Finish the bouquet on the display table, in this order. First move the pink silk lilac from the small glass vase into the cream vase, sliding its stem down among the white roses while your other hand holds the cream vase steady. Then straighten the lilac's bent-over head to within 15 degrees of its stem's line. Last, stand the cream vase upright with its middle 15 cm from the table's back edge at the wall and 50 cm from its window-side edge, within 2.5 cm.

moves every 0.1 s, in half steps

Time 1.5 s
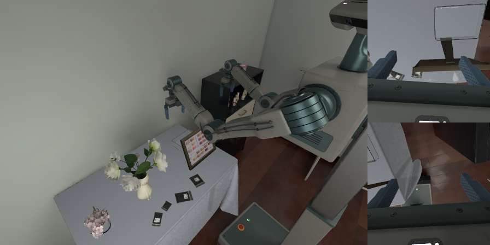C536 R581660566500600500579500562110e633640499 L486661492500600500579500562110e538640425

R502498498 L502498498500500500460
L505500489502500502460
L510506477508500503460
R502496498 L519514450515502507500
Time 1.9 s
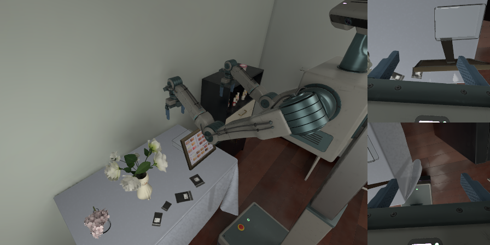C536 R581661566500600500579500562110e633640499 L487661490499600502579499562091e539641424

L530522419523504512460
L541532387532504515460
L548540364538502520466
L553548352540502522500
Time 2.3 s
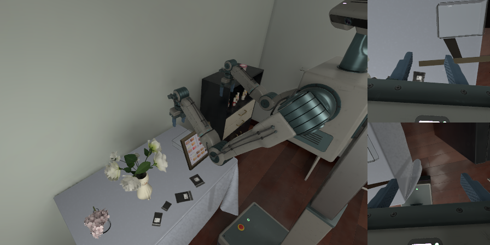C536 R581660566500600500579500562110e633640499 L492667473491598519580496560045e544657405

L554554346539500524500
L551564348539500524500
L543574351538498522500
L532590358536498518500
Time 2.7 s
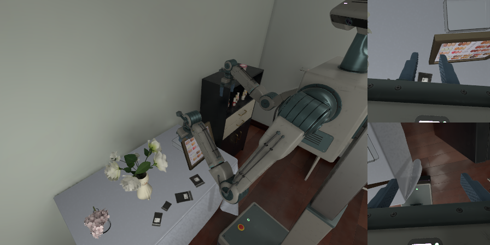C536 R581660566500600500579500562110e633639499 L499678450478590539580494560036e553671366

L516602366536496514500
L497614374533496511500
L479618377531496507500
L461616377527498507500
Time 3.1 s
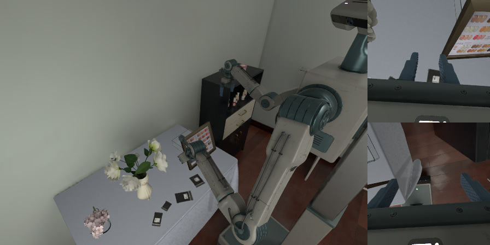C536 R581660565500600500579500562110e633639500 L498696430472580553579488560036e556665325

L447612375525498509500
L434602370524496514500
L422588365522494520500
L407570363521492526500
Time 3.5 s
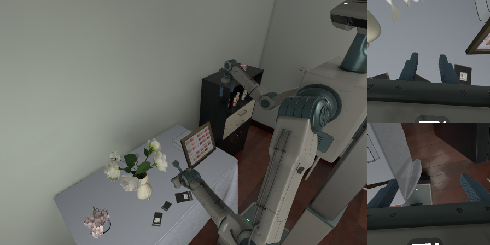C536 R580660565500600500579500562110e633639500 L488712410466571562579486560036e553651303

L395552360521488530500
L397530376519486532500
L407512399517484528500
L422500422515486527500
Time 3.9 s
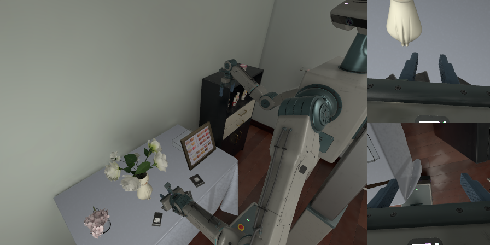C536 R580660565500600500579500562110e633639500 L472718392452558566576491564036e550642295

L431494437512486523500
L434492441512486523500
L423486436515482525500
L410478429517478528500
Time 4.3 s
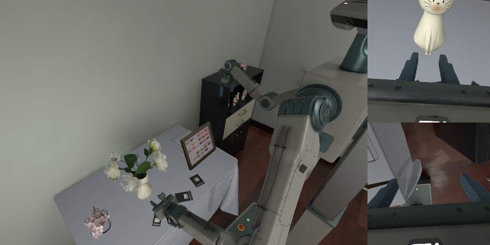C536 R581660566500600500579500562110e633639500 L461717382440547565572496570036e548640294

L398470424519474530500
L381458414522466536500
L364444406526458542500
L351432399531452543500
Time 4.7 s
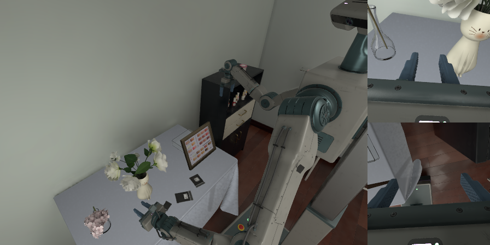C536 R580660565500600500579500562110e633639500 L442711369422526557559499581036e545641297

L347426401533452543500
L353428419530456539500
L367436439528462533500
L394452465523472524500
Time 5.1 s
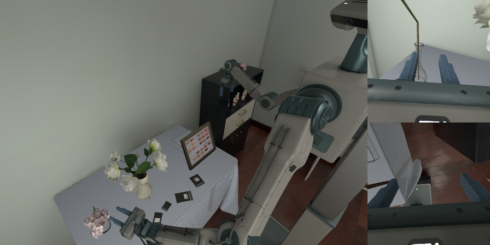C536 R580660565500600500579500562110e633639500 L419701356408501540540495592036e539645307

L422466482516482514500
L455480495
hold
hold
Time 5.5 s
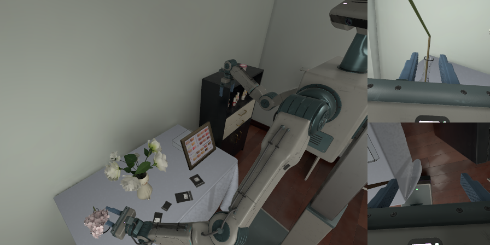C536 R580660566500600500579500562110e633639500 L411698355406495535535492593036e534648315

L500494500
hold
R502498500
hold
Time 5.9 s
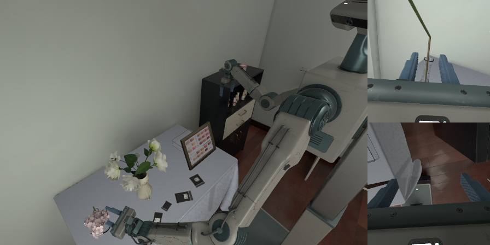C536 R580660565500600500579500562110e633639500 L411698355406495535535492593036e533648316

hold
L504494500
L506492499
hold
hold
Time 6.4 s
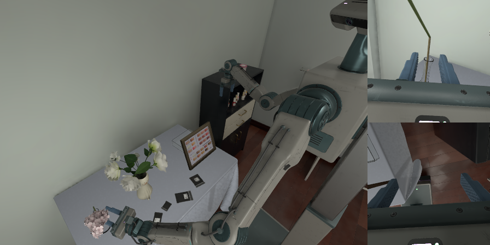C536 R580660565500600500579500562110e633639500 L411698355406495535535492593036e534648315

hold
hold
L488494503
L473492509
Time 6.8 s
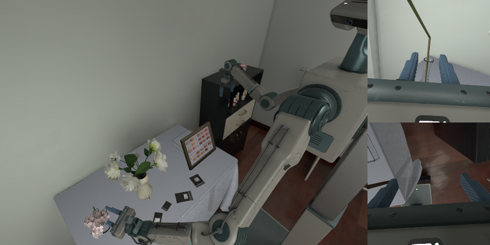C536 R580660565500600500579500562110e633639500 L410697355406495535535492593036e533648315

L455490515
L446492520
L444492520
L451492517
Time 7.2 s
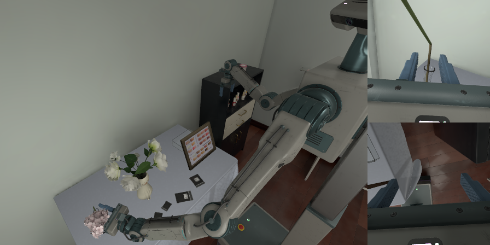C536 R580660565500600500579500562110e633639500 L401697358406495535535492593036e528649324

L469494511
hold
hold
hold
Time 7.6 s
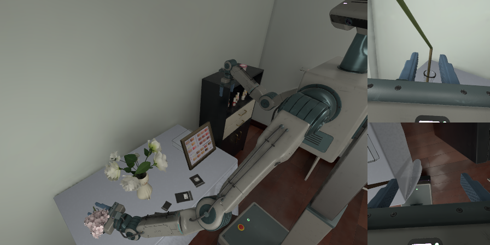C536 R580660565500600500579500562110e633639500 L398696359406495535535492593036e525648329

hold
hold
L502496502500500500464
hold
hold
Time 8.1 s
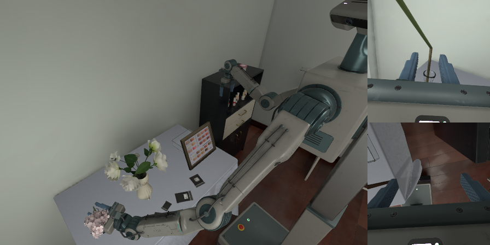C536 R580660565500600500579500562110e633639500 L398697360406495535535492593035e524648330

L504494500
hold
hold
hold
hold
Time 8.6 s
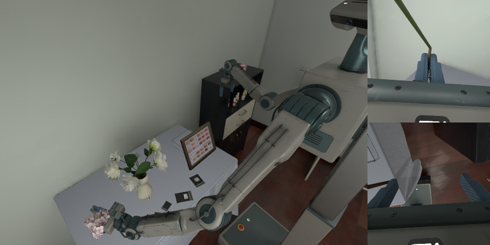C536 R580660565500600500579500562110e633639500 L398696360406495535535492593003e524648329

R504498500500500500460 L506478495
R504498500500500500460 L505456493
R504498500500500500460 L509422489500498502500
L513394487
